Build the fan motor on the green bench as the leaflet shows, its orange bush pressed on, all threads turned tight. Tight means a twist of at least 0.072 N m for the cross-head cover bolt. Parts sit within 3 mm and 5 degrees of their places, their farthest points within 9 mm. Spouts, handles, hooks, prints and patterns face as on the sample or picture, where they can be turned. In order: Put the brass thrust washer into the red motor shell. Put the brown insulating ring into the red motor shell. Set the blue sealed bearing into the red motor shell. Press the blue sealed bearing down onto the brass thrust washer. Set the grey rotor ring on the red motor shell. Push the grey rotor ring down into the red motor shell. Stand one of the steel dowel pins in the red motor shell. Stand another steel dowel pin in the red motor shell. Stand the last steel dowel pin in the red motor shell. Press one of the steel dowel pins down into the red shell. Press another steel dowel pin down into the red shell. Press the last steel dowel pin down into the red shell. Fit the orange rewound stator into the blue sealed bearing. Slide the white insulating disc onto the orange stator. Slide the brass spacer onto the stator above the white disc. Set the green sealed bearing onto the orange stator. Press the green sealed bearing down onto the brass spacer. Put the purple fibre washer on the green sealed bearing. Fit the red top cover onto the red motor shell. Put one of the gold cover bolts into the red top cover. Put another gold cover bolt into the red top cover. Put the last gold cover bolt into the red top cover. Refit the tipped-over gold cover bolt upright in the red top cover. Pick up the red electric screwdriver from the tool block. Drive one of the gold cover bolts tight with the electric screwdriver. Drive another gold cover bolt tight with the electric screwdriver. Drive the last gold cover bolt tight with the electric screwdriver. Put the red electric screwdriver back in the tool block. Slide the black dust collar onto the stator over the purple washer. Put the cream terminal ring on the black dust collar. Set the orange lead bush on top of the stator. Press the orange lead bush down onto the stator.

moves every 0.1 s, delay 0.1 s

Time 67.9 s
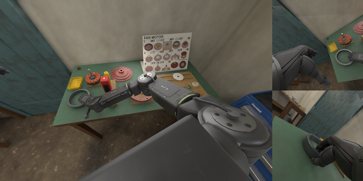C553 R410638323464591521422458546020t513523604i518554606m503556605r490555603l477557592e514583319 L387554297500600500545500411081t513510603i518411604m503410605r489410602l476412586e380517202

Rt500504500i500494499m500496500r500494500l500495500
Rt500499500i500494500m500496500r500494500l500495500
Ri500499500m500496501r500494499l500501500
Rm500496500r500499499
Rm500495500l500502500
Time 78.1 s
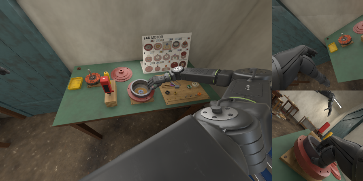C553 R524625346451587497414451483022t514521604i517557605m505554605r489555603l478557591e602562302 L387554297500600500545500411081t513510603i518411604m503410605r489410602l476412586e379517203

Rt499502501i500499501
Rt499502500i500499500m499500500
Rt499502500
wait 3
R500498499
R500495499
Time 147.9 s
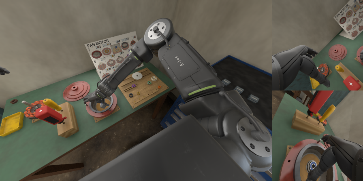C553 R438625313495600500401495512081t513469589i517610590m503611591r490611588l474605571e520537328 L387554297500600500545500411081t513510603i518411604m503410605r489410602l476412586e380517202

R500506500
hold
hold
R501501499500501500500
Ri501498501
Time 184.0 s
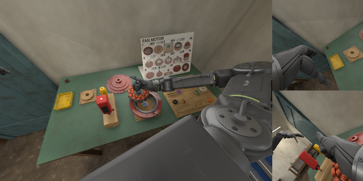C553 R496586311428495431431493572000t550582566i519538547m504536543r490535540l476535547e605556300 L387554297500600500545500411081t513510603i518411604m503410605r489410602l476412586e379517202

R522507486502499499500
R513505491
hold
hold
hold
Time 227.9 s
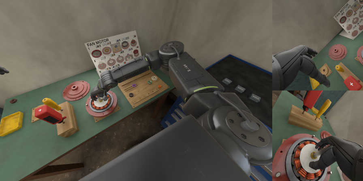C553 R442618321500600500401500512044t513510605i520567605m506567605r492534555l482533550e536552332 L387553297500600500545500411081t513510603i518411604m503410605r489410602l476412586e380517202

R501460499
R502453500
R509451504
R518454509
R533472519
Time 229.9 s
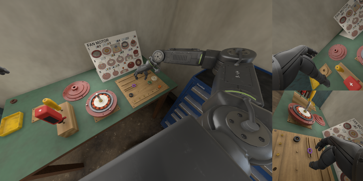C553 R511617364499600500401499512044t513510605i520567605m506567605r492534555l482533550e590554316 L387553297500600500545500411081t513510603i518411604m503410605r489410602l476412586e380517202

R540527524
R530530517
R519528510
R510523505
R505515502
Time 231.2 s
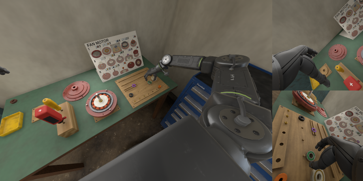C553 R526631373500600500401500512044t513510605i520567605m506567605r492534555l482533550e589558317 L387554297500600500545500411081t513510603i518411604m503410605r489410602l476412586e380517202

hold
R499499499
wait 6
R501504497
R501509496
R501513495
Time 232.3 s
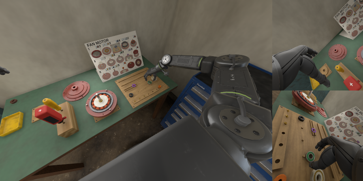C553 R526632372500600500401500512044t513510605i520567605m506567605r492534555l482533550e589559317 L387554297500600500545500411081t513510603i518411604m503410605r489410602l476412586e380517202

R501513496
R500511497
R500508499
R500505499
R500502499
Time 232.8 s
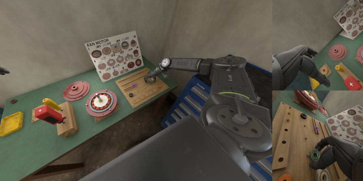C553 R526637372500600500401500512044t513510605i520567605m506567605r492534555l482533550e588560317 L387554297500600500545500411081t513510603i518411604m503410605r489410602l476412586e380517202

hold
hold
Rt500503500i500498501m499498501
Rt500509500i500492501m499492501
Rt500502500i500499500m500499500
Rt500507499i499497499m500497499r500500499
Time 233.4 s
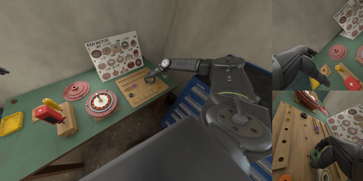C553 R526637372500600500401500512034t513516605i520562606m505562606r492534555l482533550e588561317 L387554297500600500545500411081t513510603i518411604m503410605r489410602l476412586e380517202

Rt500503500i500495500m500495500r500500501
Rt500504500i500495500m500495500r500500501
Rt500499500i500496500m500498500
Rt500505499i500500499r500500499
Rt501510498i499499499m500498498r500500498l500500499
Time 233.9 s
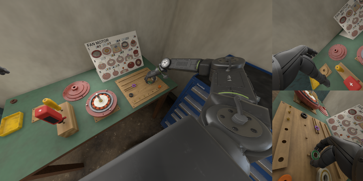C553 R526637372500600500401500512032t513516605i520560605m505561606r492534556l482533550e588561317 L387554297500600500545500411081t513510603i518411604m503410605r489410602l476412586e380517202

Rt501514497i499497499m500496498r500500497l500500498
Ri499495499m500495498
Ri500494499m500493499r500500498l501500498
Rr500500498l501501498
Rr500500498
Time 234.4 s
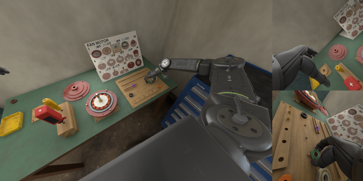C553 R526637372500600500401500512029t513519604i520561605m505561605r492534552l483533547e588561317 L387554297500600500545500411081t513510603i518411604m503410605r489410602l476412586e380517202

Ri499494499m500494498r500500498l500500498
hold
Rr500500498l500500498
R500494499
R500485499
R498473498r500501498l500501499
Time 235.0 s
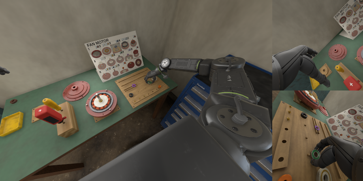C553 R526636371500600500401500512029t513519604i520560605m505561605r492534549l482533544e588560317 L387554297500600500545500411081t513510603i518411604m503410605r489410602l476412586e380517202

R494462495
R484457490
R469459482e500484502
R455466474e493485507
R446472469
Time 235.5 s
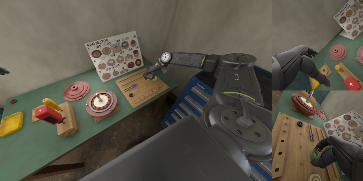C553 R519622368500600500401500512029t513519604i520560605m505561605r492535548l482534543e590554316 L387554297500600500545500411081t513510603i518411604m503410605r489410602l476412586e379517202

R443477467
R442478467
R442480467
R442480467e469488519 Le500500500
R442480467e466487519
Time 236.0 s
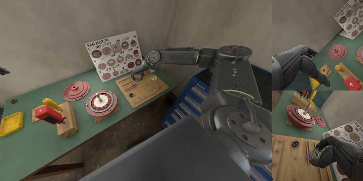C553 R496612355500600500401500512029t513519604i520560605m505561605r492535548l482534543e582550322 L387554297500600500545500411081t513510603i518411604m503410605r489410602l476412586e380517202

R442480466e461485519
R442480466
R442479467
R442479467
R443480467e449485512
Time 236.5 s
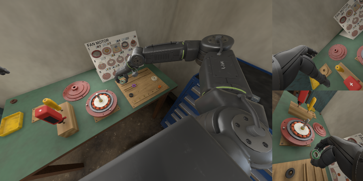C553 R471604342500600500401500512029t513519604i520560605m505561605r492535548l482534543e565544329 L387554297500600500545500411081t513510603i518411604m503410605r489410602l476412586e380517202

R445481468
R448483470
R453485472
R458489475
R464494479
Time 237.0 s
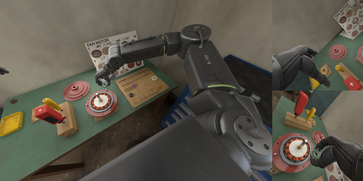C553 R450597330500600500401500512029t513519604i520560605m505561605r492535548l482534543e545539332 L387553297500600500545500411081t513510603i518411604m503410605r489410602l476412586e380516202

R471500482
R479505487e476501499
R487508491e483502499
R494508495
R498506498500500500500
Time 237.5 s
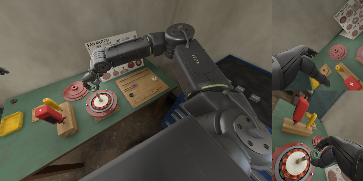C553 R439598324500600500401500512029t513519604i520560605m505561605r492535548l482534543e535540332 L387554297500600500545500411081t513510603i518411604m503410605r489410602l476412586e380517202

hold
hold
hold
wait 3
R503499499
hold
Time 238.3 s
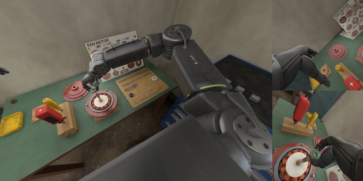C553 R438599324500600500401500512029t513519604i520560605m505561605r492535548l482534543e534540332 L387554297500600500545500411081t513510603i518411604m503410605r489410602l476412586e380517202

hold
hold
R501500500
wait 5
R505500496
R508502492
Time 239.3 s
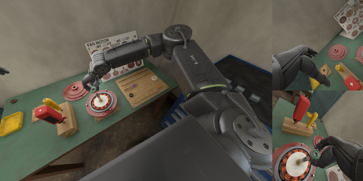C553 R439600324500600500401500512029t513519604i520560605m505561605r492535548l482534543e535540332 L387554297500600500545500411081t513510603i518411604m503410605r489410602l476412586e380517202

R510504491
R509505491
R507505494
R504505496
R503504498
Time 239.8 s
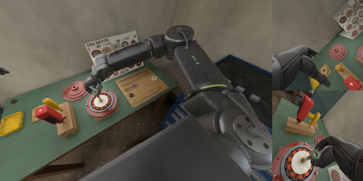C553 R442602321500600500401500512029t513519604i520560605m505561605r492535548l482534543e537541332 L387554297500600500545500411081t513510603i518411604m503410605r489410602l476412586e380517202

R502503499
R501503499
R501503500
R501503500
R501503500
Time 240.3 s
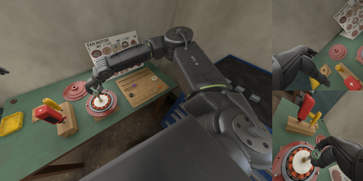C553 R442603321500600500401500512029t513519604i520560605m505561605r492535548l482534543e537542332 L387554297500600500545500411081t513510603i518411604m503410605r489410602l476412586e380517202

R501503499
R502504499
hold
hold
hold
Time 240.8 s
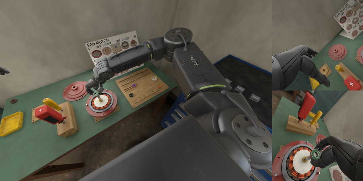C553 R442605321500600500401500512029t513519604i520560605m505561605r492535548l482534543e537543332 L387554297500600500545500411081t513510603i518411604m503410605r489410602l476412586e380517202

hold
R501504499
R501510499
R501516499
R501521499
R501522499e495510500
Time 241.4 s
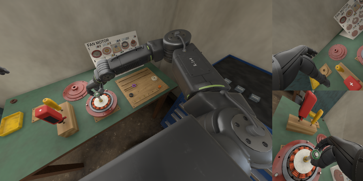C553 R442608321500600500401500512029t513519604i520560605m505561605r492535548l482534543e536545332 L387554297500600500545500411081t513510603i518411604m503410605r489410602l476412586e380517202

R502521499
R502517500
R502513500
R501508499
hold
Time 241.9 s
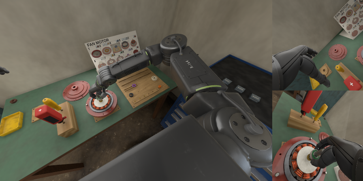C553 R442616321500600500401500512029t513519604i520560605m505561605r492535548l482534543e535549332 L387553297500600500545500411081t513510603i518411604m503410605r489410602l476412586e380516202

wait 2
Rt500506499i500497499m500497499
R501500500t501500500i500499500m500499500
Rt500499500i500501500m500501500
Rt500499500i500502500m500502500
Rt500498500i500503500m500503500
Rt500498500i500503500m500503500
Rt500497500m500503500
Rr500500502l500500501
Ri500501500r500499503l500500503
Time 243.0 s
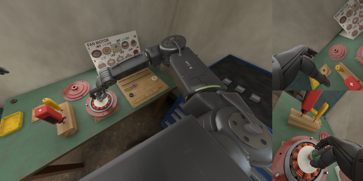C553 R442616321500600500401500512038t513514604i520564605m505565605r492535548l482534544e535549332 L387553297500600500545500411081t513510603i518411604m503410605r489410602l476412586e380516202

Ri500501500l500499503
R501498499r500500505l501498503
R501495500r500500504l501498503
R501492500
R501490500r500500502
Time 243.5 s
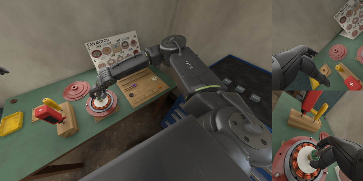C553 R442615321500600500401500512039t513514604i520565605m505565605r492534554l483532548e535548332 L387553297500600500545500411081t513510603i518411604m503410605r489410602l476412586e380516202

R501491499l500500501
R501494499
hold
Rl500501501
hold
hold
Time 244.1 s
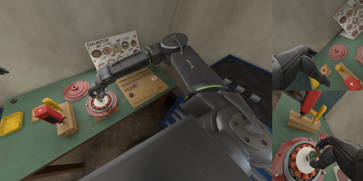C553 R442613321500600500401500512039t513514604i520565605m505565605r492534555l482533550e535547332 L387553297500600500545500411081t513510603i518411604m503410605r489410602l476412586e380516202

Rt500505500i500495500m500495500
R501499499501500501500t500511500i500489500m500489500
R501500499t500512500i500489500m500488500
R501500499501500501500t500505499i499498500m500498499
R502500499501500501500t502522493i498490497m499490496r500500498l500500498
R502500499501500501500t500502500i500497500m500498500r499500500l500499500
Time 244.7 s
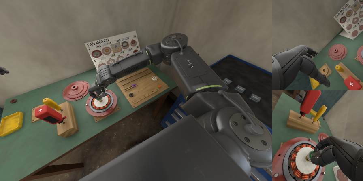C553 R442613321499600501401499512019t513524604i520556605m505556605r492534555l482533550e536547332 L387553297500600500545500411081t513510603i518411604m503410605r489410602l476412586e380516202

R502500499502500502500t499497501i500499501m500499501
R501500499t501512495i499494498m500496498r500500499l500500499
R501501499t504532483i498483493m499484492r500500497
R501501499501500501500t505533482i498482493m499484492l501500498
R501503499t504527486i498485494m500487494r500500498l501501498
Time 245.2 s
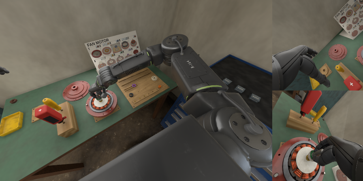C553 R442614321497600503401497512004t513533602i521548604m504550603r492534553l482533548e536548333 L387553297500600500545500411081t513510603i518411604m503410605r489410602l476412586e380516202

R502506500t503522489i497490496m501489495r500500498
R502509500t502515494i497494498m501492497r500500498l501500498
R502513499t501509497i498497499m499495499r500500498l500500498
R502515500t501505498i499498499m500497499r500500498
R502517500t501502500i499500500m500498500r500500498l500500498
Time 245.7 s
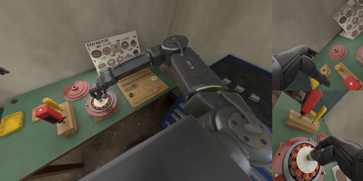C553 R441614321496600504401496512005t512532602i520549604m505551604r492534550l482533545e536550333 L387553297500600500545500411081t513510603i518411604m503410605r489410602l476412586e380517203

R502517501t500494502i500504501m501502501r500501498l500501498
Rt501499501i500503501m500501501r500502500l500501500
Rt501505499i500500501m500498500
Rt502512497i499497500m500495499
Rt503519492i499493498m500491497r500500499
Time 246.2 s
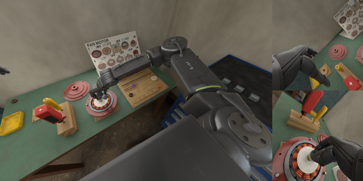C553 R441615321496600504401495512006t512530603i519548603m505550603r492535549l482534545e536550334 L386553298500600500545500411081t513510603i518411604m503410605r489410602l476412586e379517204

Rm500492497r500501498l500500499
Rt503517493i499495498
R502516501t502515495i499496499m500493498l500501498
R502517501t502514495m500494498
R502519501t502513496i499497500m500495499
R502520501t502511497i499498500
R502521502t502510497m500496499
